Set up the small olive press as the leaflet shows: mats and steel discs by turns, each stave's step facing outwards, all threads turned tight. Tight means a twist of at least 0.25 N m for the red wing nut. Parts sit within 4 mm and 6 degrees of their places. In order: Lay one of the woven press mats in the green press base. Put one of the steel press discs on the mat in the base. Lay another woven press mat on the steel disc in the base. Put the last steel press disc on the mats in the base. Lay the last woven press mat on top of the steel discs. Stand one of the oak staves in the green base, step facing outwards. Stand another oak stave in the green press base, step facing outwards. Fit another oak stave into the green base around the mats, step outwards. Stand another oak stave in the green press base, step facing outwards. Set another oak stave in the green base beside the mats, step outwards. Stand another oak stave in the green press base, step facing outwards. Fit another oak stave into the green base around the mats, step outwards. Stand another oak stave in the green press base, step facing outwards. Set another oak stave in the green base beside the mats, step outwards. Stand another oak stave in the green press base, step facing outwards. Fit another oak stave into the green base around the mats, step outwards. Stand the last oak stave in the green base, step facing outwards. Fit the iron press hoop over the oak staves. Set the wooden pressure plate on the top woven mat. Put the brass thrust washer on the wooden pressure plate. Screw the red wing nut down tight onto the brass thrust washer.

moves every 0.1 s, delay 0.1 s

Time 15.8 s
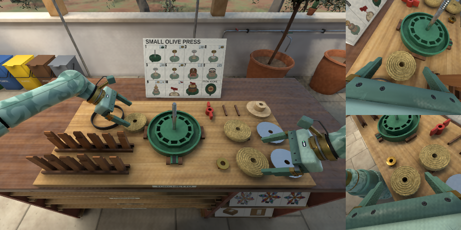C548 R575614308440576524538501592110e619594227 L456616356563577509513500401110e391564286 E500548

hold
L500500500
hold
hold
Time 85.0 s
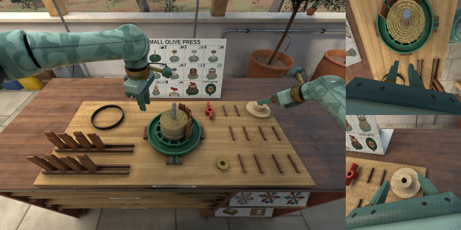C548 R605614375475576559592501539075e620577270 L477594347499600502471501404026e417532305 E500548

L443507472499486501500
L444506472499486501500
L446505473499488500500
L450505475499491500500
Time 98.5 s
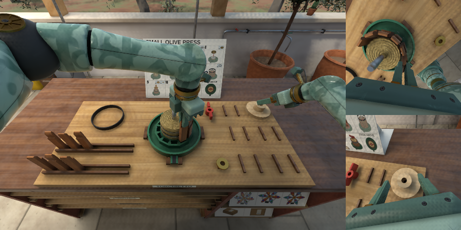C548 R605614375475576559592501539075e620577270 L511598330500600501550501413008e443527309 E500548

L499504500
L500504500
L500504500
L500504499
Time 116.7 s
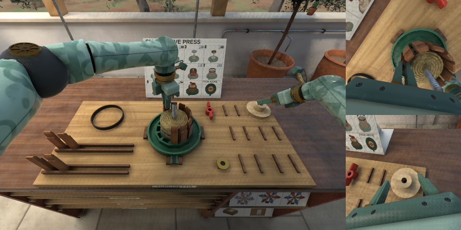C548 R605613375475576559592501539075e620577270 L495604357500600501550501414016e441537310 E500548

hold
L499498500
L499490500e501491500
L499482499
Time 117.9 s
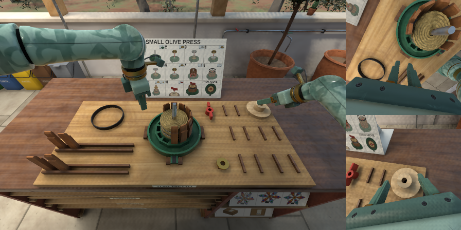C548 R605613375475576559592501539075e620577270 L471594346500600502538502408026e413529303 E500548

L438507478499514500500
L436507478498514501500
L436506479499514501500
L437506480499513501500
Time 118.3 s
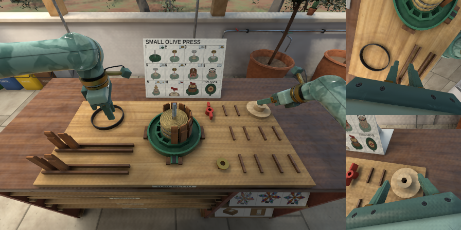C548 R605613375475576559592501539075e620577270 L445596337500600501520501402026e390532290 E500548

L438506480499512500500
L441506481500510500500e470505457
L451504484500506501500e478504464
L462503488e485504473
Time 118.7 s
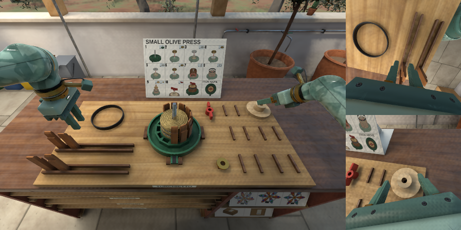C548 R606613375475576559592501539075e620577270 L423598329500600501504501400026e375536272 E500548

L475503492
L483502495
L491501497
L496501498500500500500
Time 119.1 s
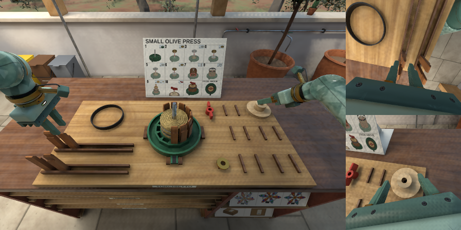C548 R605613375475576559592501539075e620577270 L408599325499600501500501400026e370537262 E500548

hold
hold
hold
hold
L500508499
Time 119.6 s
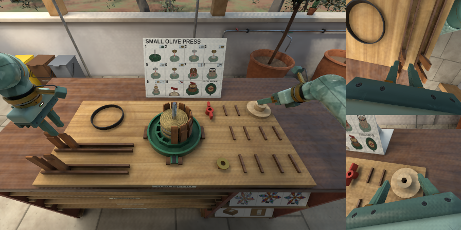C548 R606613375475576559592500539075e620577270 L406600324499600501500501400026e370537262 E500548

L500516499
L500518499
L500515500500501500500
L500510500
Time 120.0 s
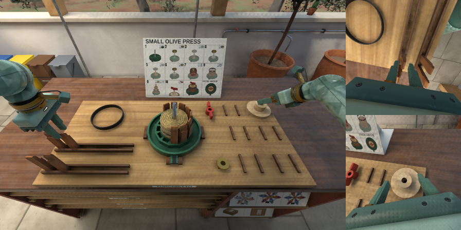C548 R605613375475576559592501539075e620577270 L406605324499600500500500400026e370539262 E500548

L500505500500500500474
hold
L500500499
hold
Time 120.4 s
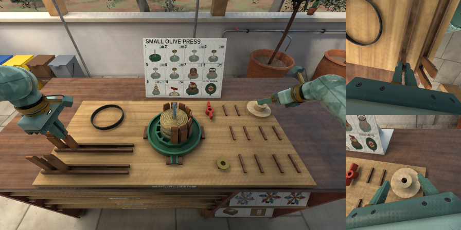C548 R605613375475576559592500539075e620577270 L406608324499600500500500400008e370540263 E500548

L500498499
L500489499
L501480500
L506480501
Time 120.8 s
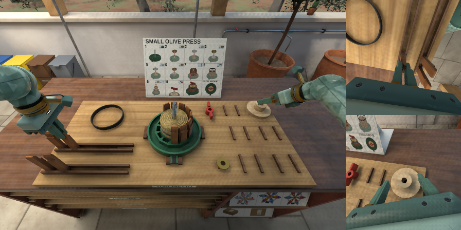C548 R606613375475576559592501539075e620577270 L406606324499600500500500400008e370539262 E500548

L513485503500499500500
L529486506500494500500
L544484509500488500500
L556483512500480500500
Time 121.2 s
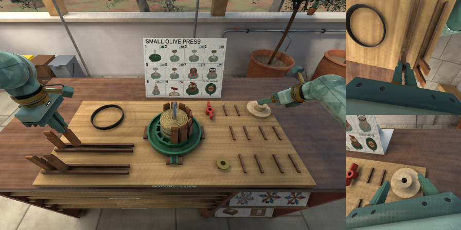C548 R606613375475576559592500539075e620577270 L413599325499600501503501400008e372537266 E500548

L560485515500474500500e531479542
L562491517500471500500e538479544
L562497520500470499500e543486543
L563502522500470499500
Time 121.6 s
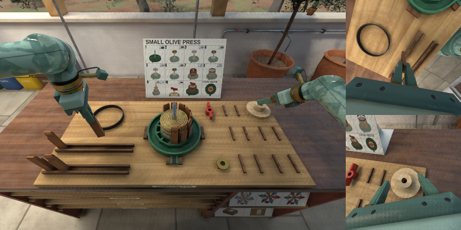C548 R606614376475576559592500539075e620577270 L437594332499600501537501407008e384530284 E500548

L563502523501470499500
L562503523501471500500
L560503523501472500500
L556503522501478499500
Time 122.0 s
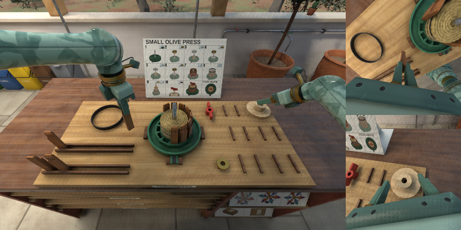C548 R605614375475576559592500539075e620577270 L460595340499600500569501427008e406526300 E500548

L548502519501486499500
L538502515501493499500
L528502510
L516503506
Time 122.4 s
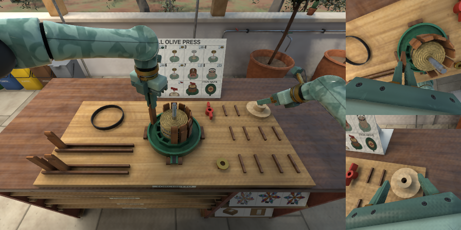C548 R605614375475576559592500539075e620577270 L484596349499600501586501449008e427527307 E500548

L507504504
L502504501
L500503500
hold
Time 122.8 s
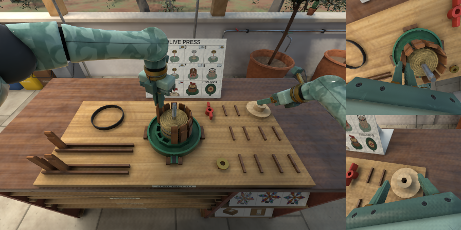C548 R605614375475576559592500539075e620577270 L489597351499600501586501450008e432528308 E500548

hold
hold
L500500500
L501501500500499500500
L501503500
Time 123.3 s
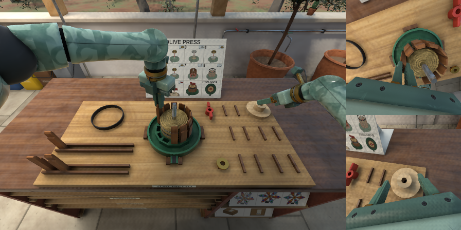C548 R605614375475576559592501539075e620577270 L489598352500600501586501450008e432529308 E500548

L500504499
L500504499
L500503500
L500503500
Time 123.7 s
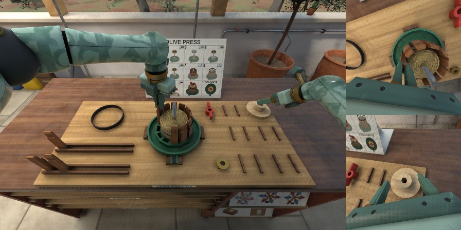C548 R605614375475576559592501539075e620577270 L489600351500600501587501450008e433530308 E500548

L500504499
L500503499
hold
hold
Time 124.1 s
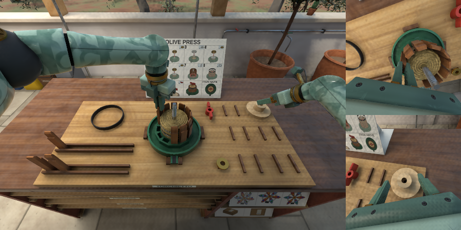C548 R605614375475576559592501539075e620577270 L489601351499600501587501450008e433531309 E500548

L500505499
L500510499
L500509499
L500505500500500500512
L500503500
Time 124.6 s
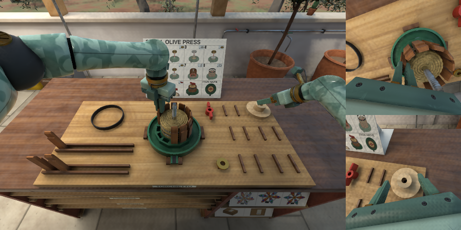C548 R605614375475576559592501539075e620577270 L489604351499600501587501450008e433533309 E500548

hold
hold
L499497499
L499489499
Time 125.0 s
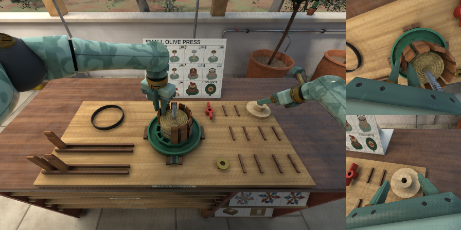C548 R605614375475576559592501539075e620577270 L489605352499600501587501450020e433533309 E500548

L499482499
L494482495
L486486490500502500500
L471486481500507500500e466484491
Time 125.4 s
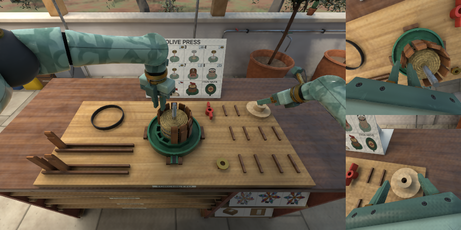C548 R605614375475576559592501539075e620577270 L488600351499600501587501450020e431530308 E500548

L459485472500512500500
L451486466500519500500
L446489464499524501506
L443498464499527501500
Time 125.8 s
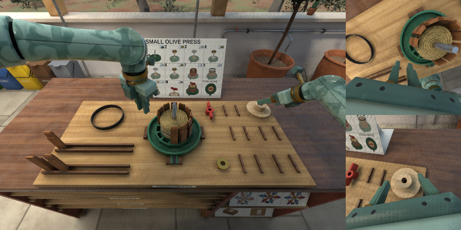C548 R605613375475576559592501539075e620577270 L476594342500600502580502440020e413524302 E500548

L443505465499527501500
L441509467499528500500
L442508469499527500500
L441507469499527501500
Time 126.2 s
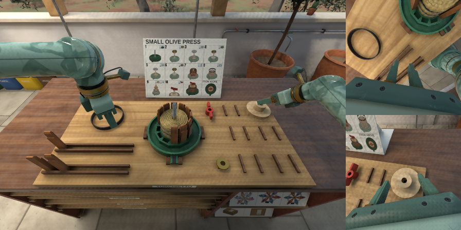C548 R605613375475576559592501539075e620577270 L449595326500600502547502412026e388528288 E500548

L441506469499527501500
L442506470499524501500
L445506472499520501500
L453506476500512501500
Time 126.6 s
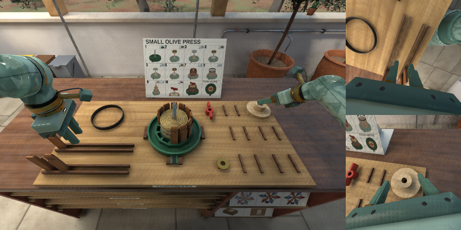C548 R606613375475576559592501539075e620577270 L425597314500600501512501401026e371535265 E500548

L464504481500505501500
L475503487
L484502492
L491502496
